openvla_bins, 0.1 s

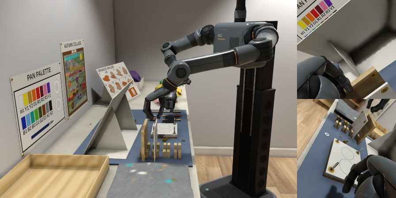R 128 68 1596, 2 97 26, -40 24 -88, 2, tips 17 31 108, 25 54 110, 6 44 75, -13 40 67. L 29 70 1206, 2 97 26, 100 1 -9, 12, tips 17 -33 123, 25 -61 125, 6 -61 125, -14 -61 121. Base. Camera 557, -2 -97 -26

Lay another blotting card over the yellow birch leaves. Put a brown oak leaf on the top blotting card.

128 128 128 128 128 128 1 128 129 128 128 128 128 128 128 128 128 128 128 128 128 128 128 128 128 32 128 128 128 128 128 128 128 128 128 128 128 128 128 128 128
